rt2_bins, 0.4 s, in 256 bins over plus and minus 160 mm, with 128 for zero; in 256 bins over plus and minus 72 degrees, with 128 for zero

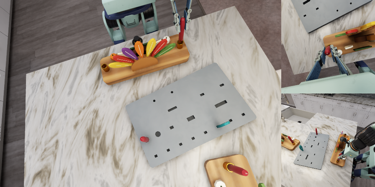R 376 226 178, 26 2 -97, 8 -100 0, 20. Camera 811 76 700, -33 -11 -94, 16 97 -17

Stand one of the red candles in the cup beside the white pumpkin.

0 128 128 122 127 129 128 229
